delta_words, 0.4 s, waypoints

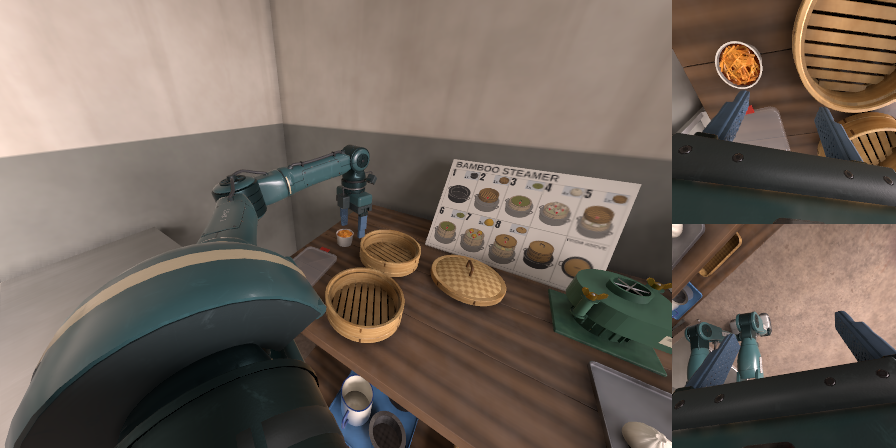R 480 278 -247, 0 100 0, 53 0 -85, 110. L 50 352 588, 1 100 -1, 54 -1 -84, 76. Base. Head 58 30. Camera 453, 0 50 87, 100 0 0

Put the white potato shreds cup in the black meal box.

L left 19 down 11 away 81 tipaway 1 cw 3 B500500500 E499500
